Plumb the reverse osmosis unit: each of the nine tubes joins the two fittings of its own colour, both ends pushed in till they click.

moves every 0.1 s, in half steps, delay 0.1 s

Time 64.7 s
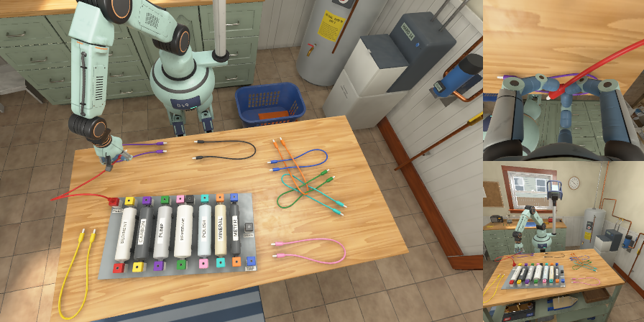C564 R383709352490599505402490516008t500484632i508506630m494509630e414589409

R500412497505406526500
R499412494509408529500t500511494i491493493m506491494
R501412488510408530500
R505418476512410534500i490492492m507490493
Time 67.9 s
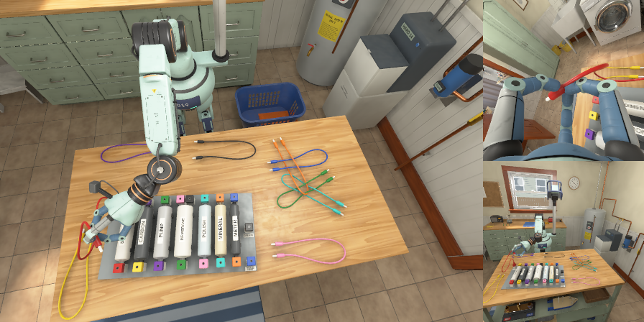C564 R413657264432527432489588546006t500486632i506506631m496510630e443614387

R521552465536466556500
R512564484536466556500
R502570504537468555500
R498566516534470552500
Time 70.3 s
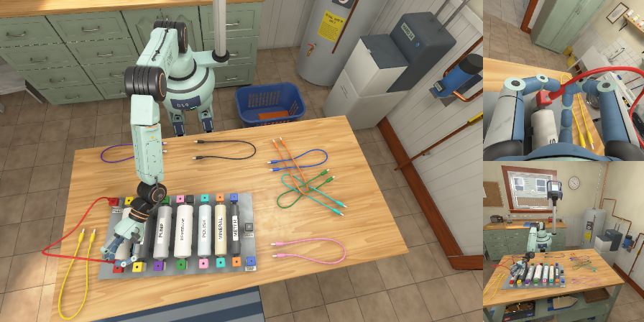C564 R403705254460521411409483537006t500486632i506506631m496510630e430636377

R490508487
R495504494
hold
R498500499
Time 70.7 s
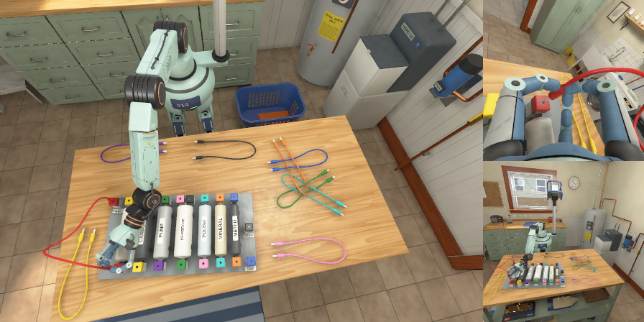C564 R400707250460521411409484537006t500486632i506506631m496510630e428641376

hold
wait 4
R502500501
hold
hold
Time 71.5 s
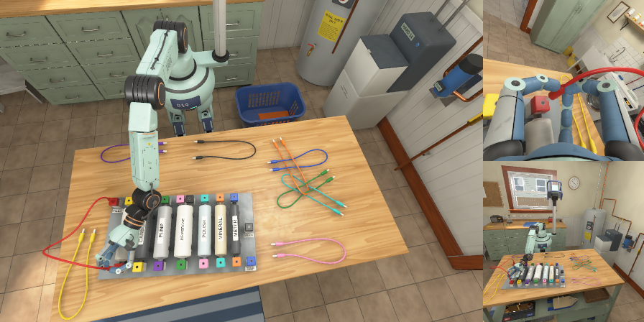C564 R400707250460521411409484537006t500486632i506506631m496510630e428642375

hold
R504504501498500506500
R509506504494500511500
R508510506496500509500
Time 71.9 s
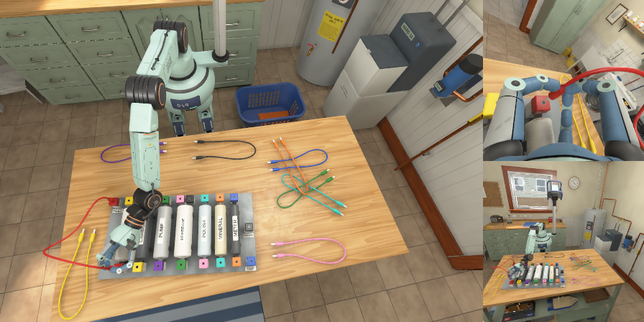C564 R401708250460519410409482537006t500486632i506506631m496510630e428642375

R503510502
R500510500
R500508500
R498508499
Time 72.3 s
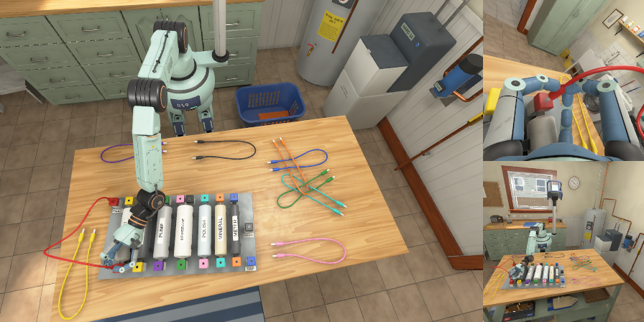C564 R401710251459516410410480537006t500486632i506506631m496510630e429644375

R497508498
R497508498
R498508499
R500508500
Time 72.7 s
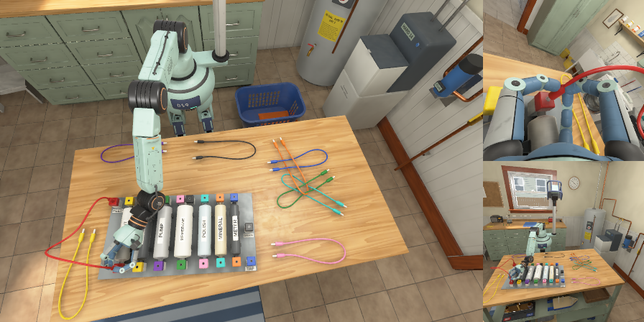C564 R401711250459516410410480537006t500486632i506506631m496510630e429646375

R502510501
R503514502
R503516502
hold
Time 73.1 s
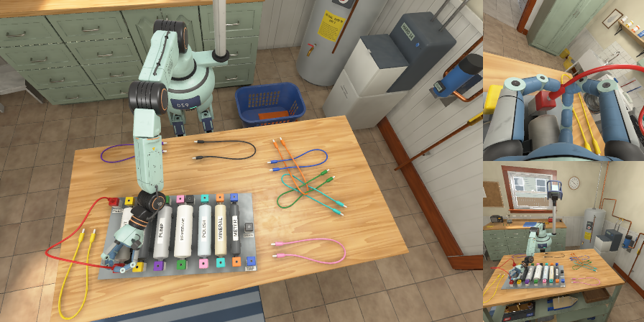C564 R401712251459516410410480538006t500486632i507506631m497510630e429647374

hold
hold
R500506500512500494500t500520485i479486478m516483480
R500506500524500488500t500523483i477484474m518482476
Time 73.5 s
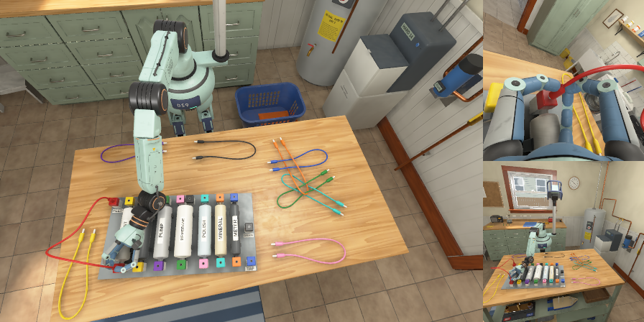C564 R401713251459517410409480537006t500486632i507506631m497510630e429648374

R499506502531500485500t500523482i476484473m519481475
R500508503531500485500
R503514502520500490500t500524481m519481474
R502520504
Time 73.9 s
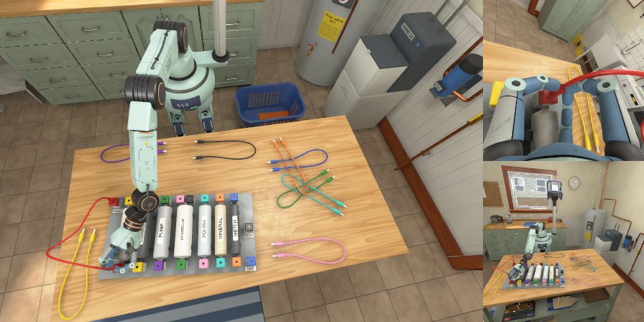C564 R401713250462538416408481533006t500486633i507506631m498509631e428641375

R504526505i474483472
R501532506
R501538506
R501542506
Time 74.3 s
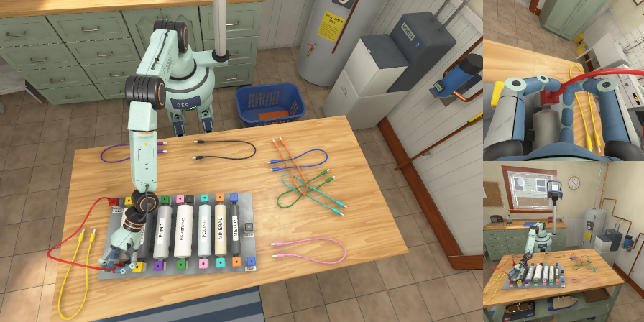C564 R401715250462538416408482533006t500486633i508506632m499510631e428643375

R502542504
R502548504
R500550503
R500548503
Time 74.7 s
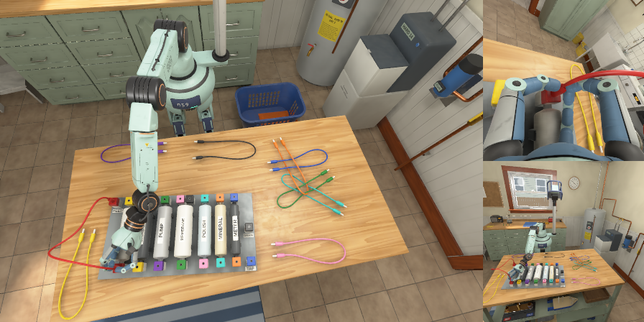C564 R401715250462537415408482534007t500487633i509507632m499510631e428644375

R500540503
R500530503
R500520503
R500512503
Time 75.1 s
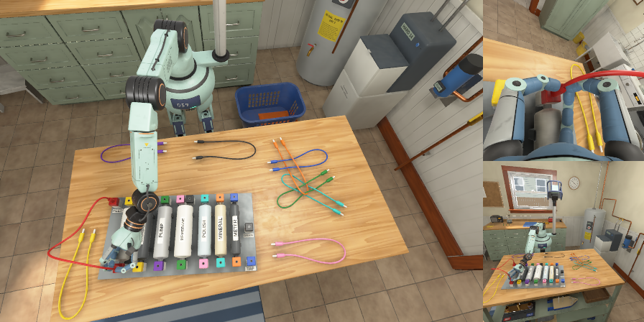C564 R401715250462538416407482534007t500486633i509506632m499510631e428643375

R500512503
R500512503
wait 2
R500508503t500522482i475484474m518484476
R500506503t500513490i486491487m508490488
R500500503t500500497i501499497m494499498
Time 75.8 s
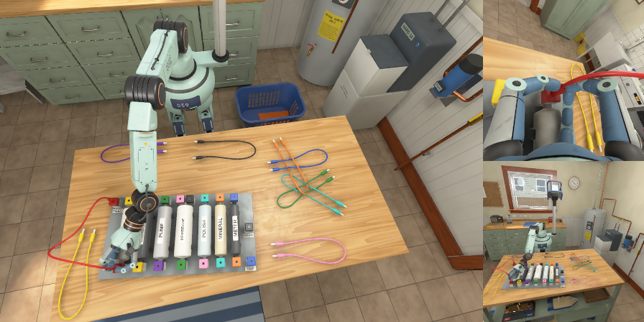C564 R401715250462539416407482533006t500486633i508506632m499510631e428642375

R502496504t500496499i507503500m488503501
R504496511t500496500i509503501m487502502
R510496520t500497500i510502502m487499503
R523490539i508500501m490497502
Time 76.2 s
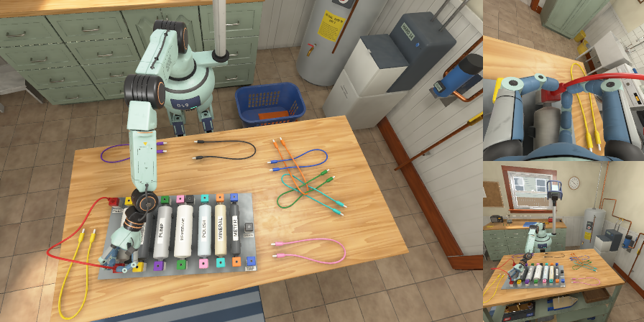C564 R401715251462540416407481533016t500483632i511509632m490512631e428640376

R537486557t500500501
R558478566t500501500i500499500m495498501
R574470565i498500500m501499500
R581468565i497500500m503500500
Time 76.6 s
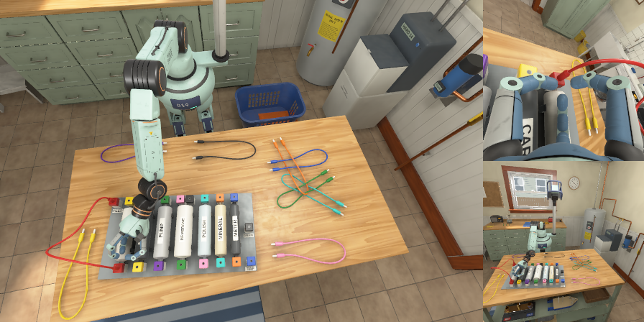C564 R409711262463540416407481533024t500482633i519509633m480509633e433628379

R580470569i498500500m504500499
R571472575
R567472584
R562476588
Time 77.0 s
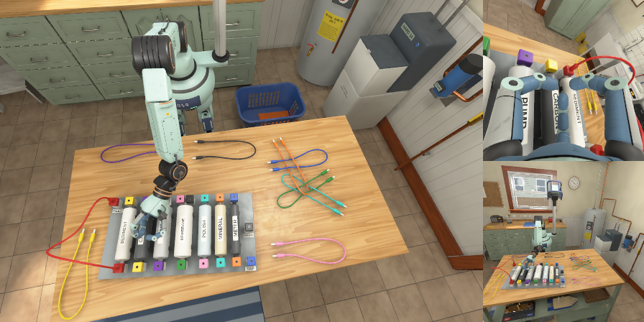C564 R426704277463540416407482533020t500482632i516509633m484509633e442613387

R561476590
R558476590
R555474590
R554470592
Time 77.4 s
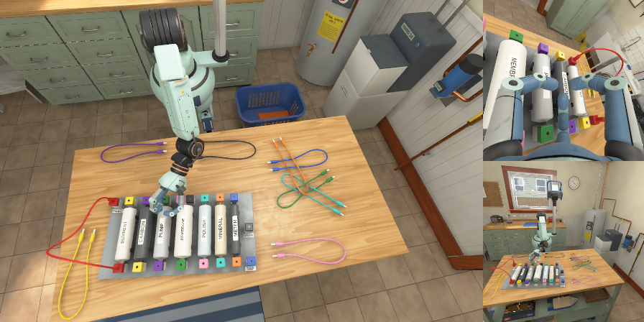C564 R440698299463540416407482533020t500482632i516509633m484509632e451599399

R548464590501504498500
R539460581497516488500
R532458571492532477500
R528460563491540471500
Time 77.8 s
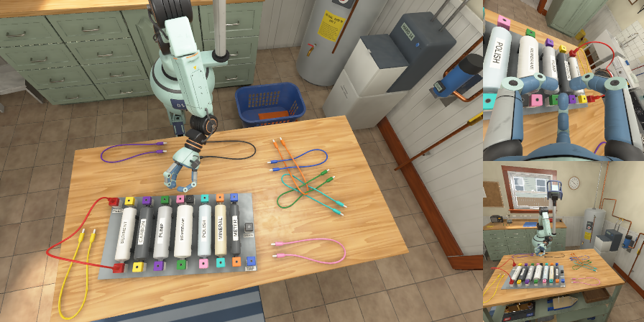C564 R448691316460540417408486537020t500482632i516509633m484509632e454591408

R525458563491544468500
R524456562489546467500
R522456561489546467500
R522456561489546467500
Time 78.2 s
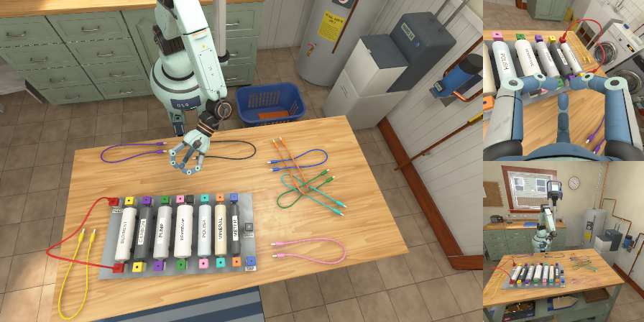C564 R454681331445546430426512566020t500482632i516509633m484509632e457583421

R522454561491546466500
R524456562491546466500
R524456562489546467500
R524456562489546467500
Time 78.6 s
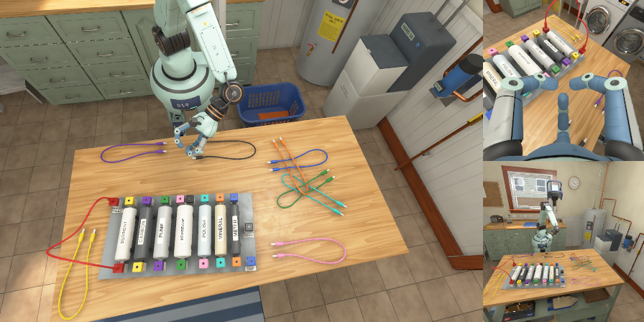C564 R458672343438555444452530582020t500482632i516509633m484509632e456579428

R525454561491546466500
R528456560491546466500
R532460558491546466500
R544472552489546467500
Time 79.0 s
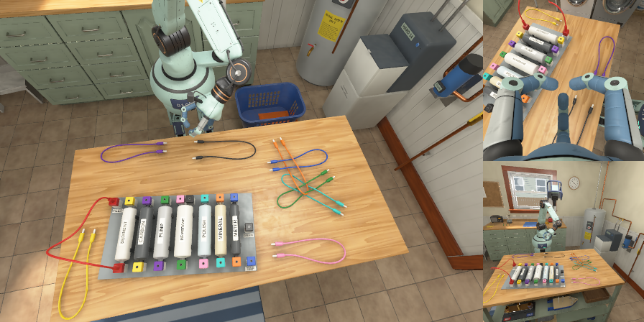C564 R463663357438567460490544589020t500482632i516509633m484509632e452574436

R553484539489546467500
R558508513491546466500
R556532484491544466500
R549546464489544467500
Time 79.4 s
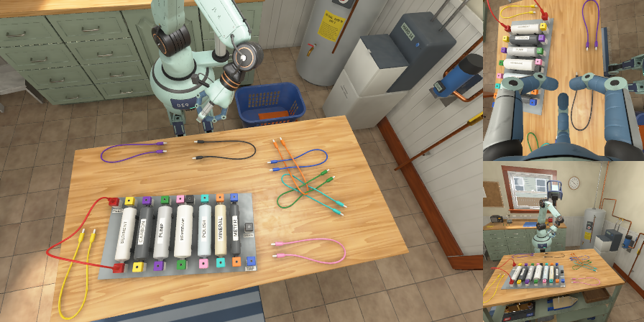C564 R474661365447581476536548580020t500482632i516509633m484509632e454575436

R541550455489544467500
R536552452488544466500
R531552451488544466500
R530554450488544466500
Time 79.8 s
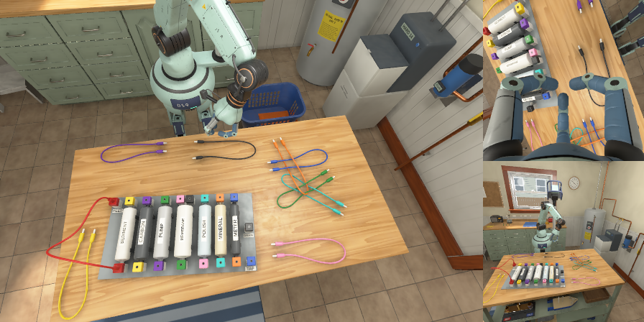C564 R483671357459590484566542562020t500482632i516509633m484509632e457579428

R528554449488542466500
R528552451488542466500
R527552453488542466500
R527552453489542467500
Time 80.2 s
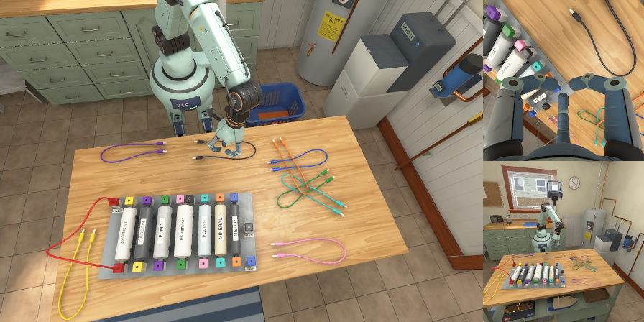C564 R490683346477596487591526533020t500482632i516509633m484509632e459584420

R527550453489540467500
R521542461490534473500
R516530472493524480500
R510514487496512489500
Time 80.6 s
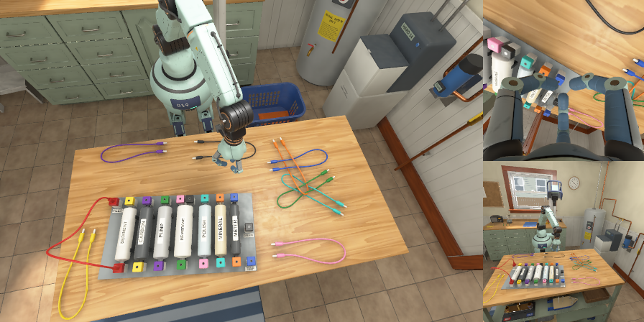C564 R496693337495599484600505503020t500482632i516509633m484509632e460590413

R502504497
hold
hold
hold
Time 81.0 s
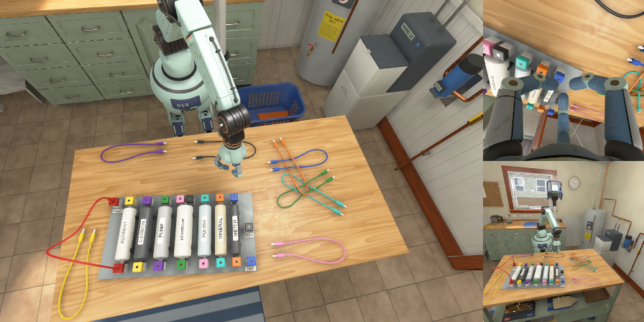C564 R497695335499598482600500498020t500482632i516509633m484509632e460590411

B500497500
B500491500
B501485499
B501479499
B501474498
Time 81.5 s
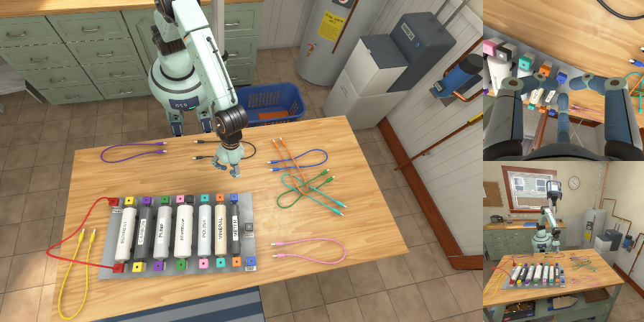C564 R494695334499598482600501498020t500482632i516509633m484509632e456590411

B501470498
B501466498
B502466499
B502465498
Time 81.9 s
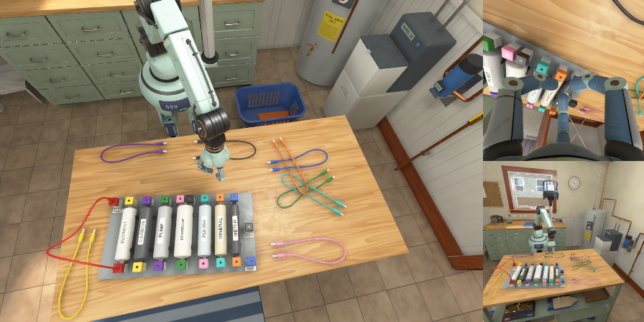C564 R479695330499598482600501497020t500482632i516509633m484509632e440590407

B501465498
B501467498
B501470499
B501474499
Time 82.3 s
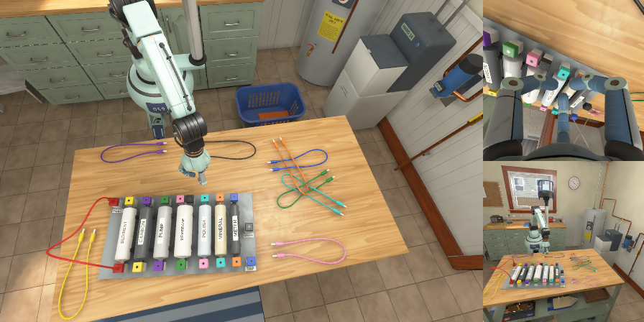C564 R465695327499598482600500497020t500482632i516509633m484509632e429590404

B501479499
B501484499
B501490499
hold
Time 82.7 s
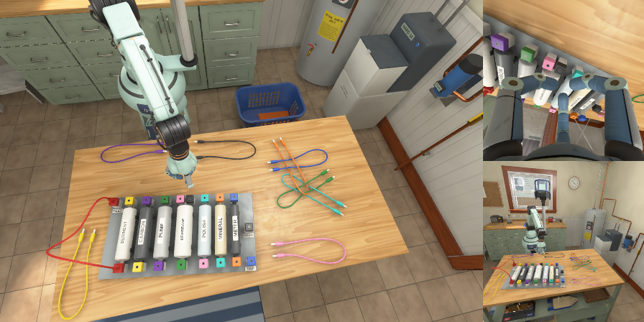C564 R455695324499598482600500496020t500482632i516509633m484509632e419590402

hold
hold
hold
hold
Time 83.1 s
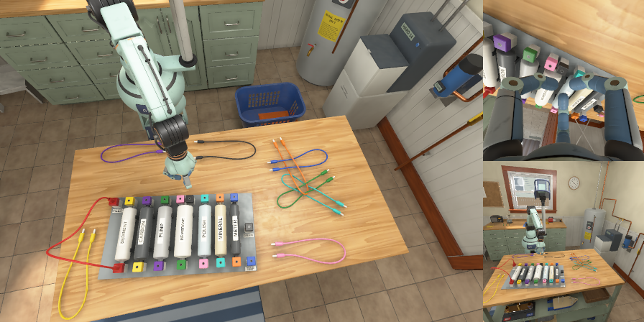C564 R455695324499598482600501496020t500482632i516509633m484509632e418590401

R475494494t500496500i503501500m497502500
R450486490
R426480485t500497500i502501500
R410478481
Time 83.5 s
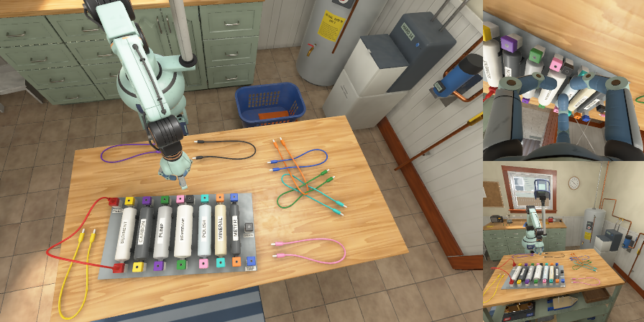C564 R450694323499598482600501496025t500479632i518510633m482510632e416589402

R404476479
R403476480
R405474480
R404474479
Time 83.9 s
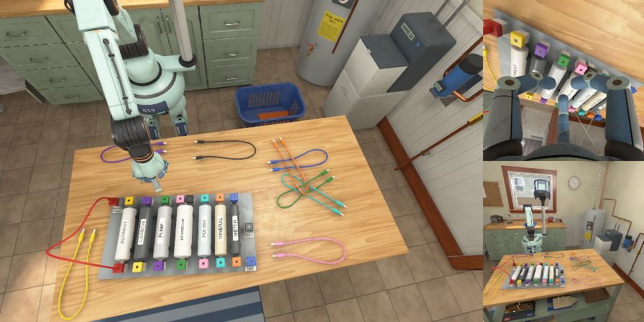C564 R430689318499598482600500496026t500479632i518510633m481510632e407586403

R404476479
R404476479500502500500
R404476479
R404474479500500500500
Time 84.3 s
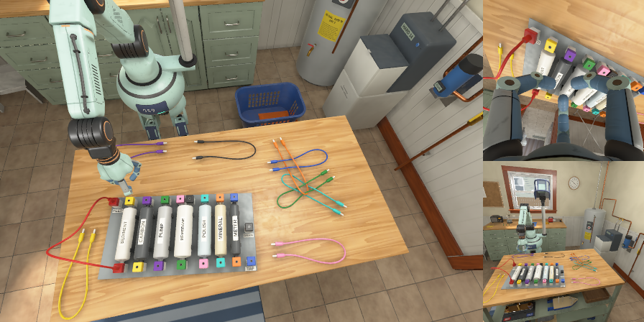C564 R406683313499598483600500496026t500479632i518510633m481510632e396584402

R405476480
R407480478
R404492479
R405510480
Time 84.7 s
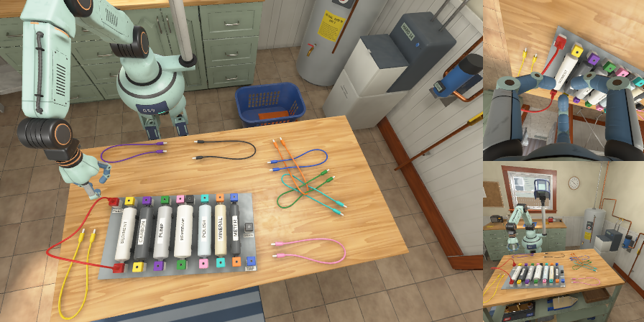C564 R388678309499598483600500496026t500479632i518510633m481510632e391585401

R414536481
R426558482500502500500
R441578486
R453586490500500500500
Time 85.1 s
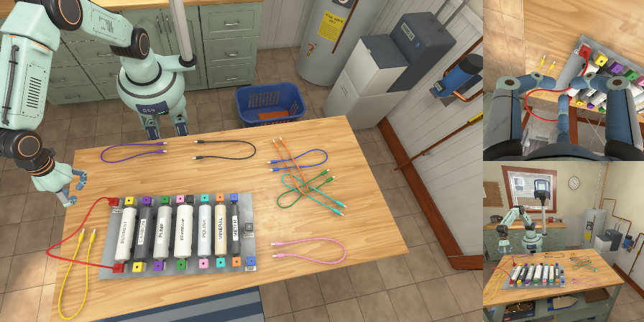C564 R369685304500599483600500495026t500479632i518510633m481510632e383591395

R457592491
R460592490
R462592491
R460590493
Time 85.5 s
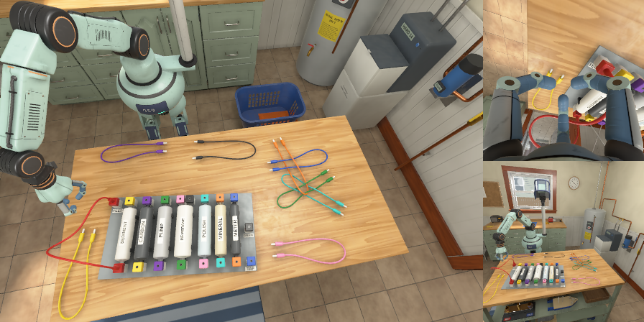C564 R358707302500599484600499495026t500479632i518510633m481511632e376603384

R469570495
R478548496
R490526497
R496512499
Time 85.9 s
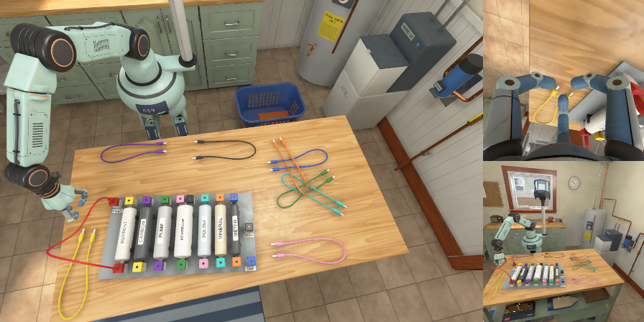C564 R352720300500599483600500496026t500479632i518510633m481511632e373610381

hold
hold
hold
R505508486500502500500
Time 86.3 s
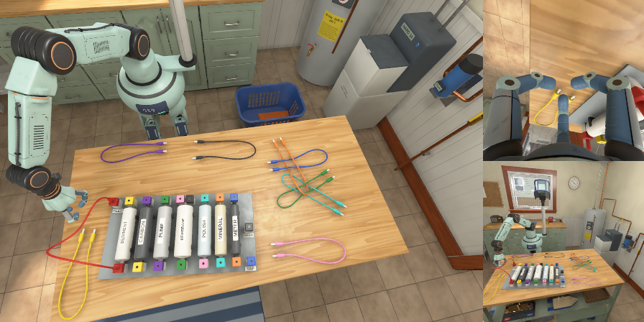C564 R352721300499599483600500495026t500479632i518510633m481511632e372610380

R507518470
R512528457
R514530448500502500500
R512528447
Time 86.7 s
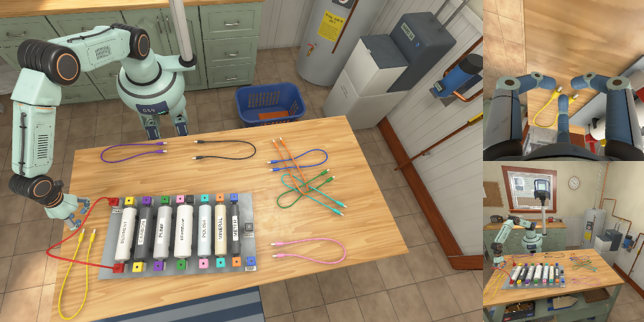C564 R354726293499599484600500494026t500479632i518510633m481511632e373617376

R510524450
R508520452
R508514456
R504508468
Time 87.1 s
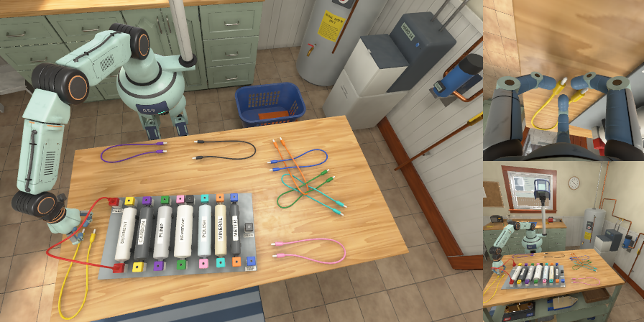C564 R356731283499599484600500494026t500479632i518510633m481511632e373630370

R503504480
R501502488499500502500
R500502493
R499500494
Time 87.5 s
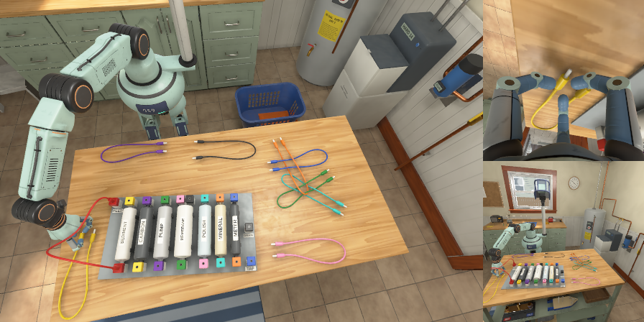C564 R357732279499599484600500494026t500479632i518510633m481511632e374637368

hold
hold
hold
R503504500498498499500
R503508500498492499500
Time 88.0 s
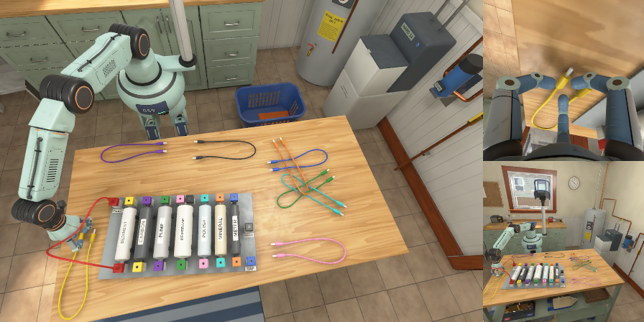C564 R357732278499599483600500494026t500479632i518510633m481511632e374638368

R503510500498490499500
R501510498
R500510500500498500500
R500508500
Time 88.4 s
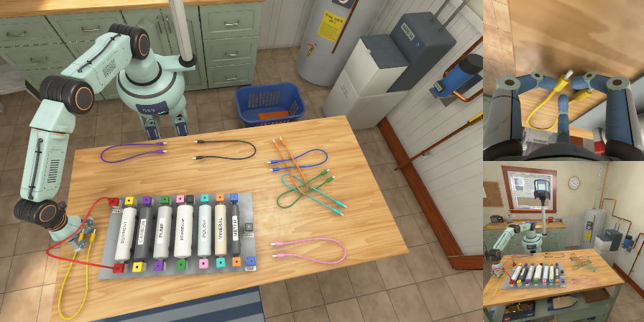C564 R357734278500598482600500499026t500479632i518510633m481511632e373639368

R500506500
R500506500
R500506500
R500506500
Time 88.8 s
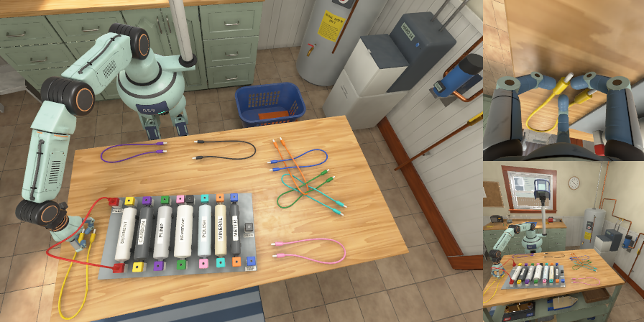C564 R357735278500598482600500499026t500479632i518510633m481511632e373640368

R500506500
R500500500
Ri501501501
Ri501501501
hold
